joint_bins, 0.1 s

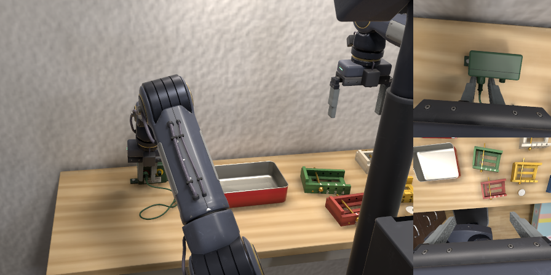R joints -11 9 12 82 -20 96 22, 404 -189 322, 0 0 -100, 0 -100 0, 110. L joints -2 47 -13 71 -15 49 -1, 627 293 42, 20 5 -98, -1 -100 -5, 23. Torso joints 423. Base. Camera -542 376 798, 86 -19 -47, -20 -98 3

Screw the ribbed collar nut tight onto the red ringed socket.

128 128 128 128 128 128 128 255 149 132 146 118 149 140 110 54 128 128 128 128
